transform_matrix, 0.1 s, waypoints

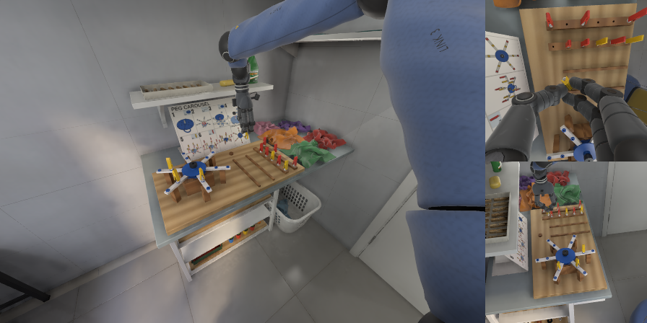R 873 -157 183, -3 -7 -100, -97 -25 5, 0, tips 0 -8 176, 15 14 179, -15 3 175. Base. Head -10 35. Camera 144 -19 515, 80 -14 -58, -17 -99 0
matrix: 0.249 -0.968 -0.030 0.873 -0.966 -0.247 -0.072 -0.157 0.062 0.047 -0.997 0.183; gripper: 0.000; thumb: 0.000 -0.008 0.176; index: 0.015 0.014 0.179; middle: -0.015 0.003 0.175
base: 0.000 0.000 0.000
head: -0.171 0.610

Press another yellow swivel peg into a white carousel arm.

matrix: 0.727 -0.687 0.005 0.829 -0.683 -0.723 -0.103 0.003 0.074 0.071 -0.995 0.183; thumb: 0.000 0.007 0.168; index: 0.015 -0.005 0.171; middle: -0.015 -0.002 0.172
base: 0.000 0.001 0.000
head: -0.169 0.611
